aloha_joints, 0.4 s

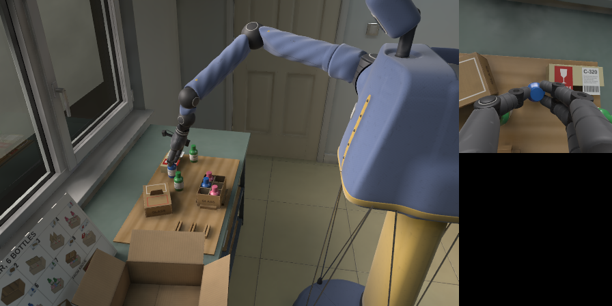R joints 99 32 -124 93 -55 -14 -119, 913 -234 117, 35 -8 -93, -3 -100 8, 15, tips 0 -20 176, 15 17 178, -15 19 178. Torso joints 738. Base. Camera 396 1185 1060, 14 -84 -52, -99 -17 1
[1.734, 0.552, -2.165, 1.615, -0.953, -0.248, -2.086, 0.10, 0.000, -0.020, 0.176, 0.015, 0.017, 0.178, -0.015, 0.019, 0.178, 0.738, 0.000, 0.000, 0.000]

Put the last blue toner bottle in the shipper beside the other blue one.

[1.845, 0.582, -2.137, 1.703, -1.035, -0.186, -2.063, 0.00, 0.000, -0.011, 0.173, 0.015, 0.011, 0.176, -0.015, 0.011, 0.176, 0.738, 0.000, 0.000, 0.000]
